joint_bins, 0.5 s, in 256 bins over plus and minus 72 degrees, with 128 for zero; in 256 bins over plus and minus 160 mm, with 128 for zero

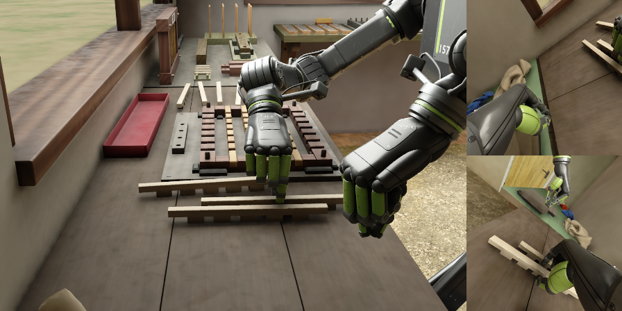R joints 54 12 -59 84 72 -60 -27, 479 108 16, 3 21 -98, 16 96 21, 11, tips 15 28 124, 15 65 126, 6 43 74, -10 40 66, -22 39 59. L joints 98 84 -102 121 64 -58 46, 444 358 85, -1 -1 -100, -100 -1 1, 0, tips 14 -38 123, 19 -49 125, 6 -44 68, -10 -41 60, -21 -40 55. Torso joints 372. Base. Camera 706 836 378, -19 -91 -36, -98 20 -1

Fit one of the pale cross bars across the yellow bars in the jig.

127 128 128 128 128 129 127 11 128 132 128 128 123 128 128 128 128 128 128 128 128 128 128 128 128 128 128 128 128 128 0 128 128 128 128 128 128 128 128 128 128 128 128 128 128 128 128 128 128 128
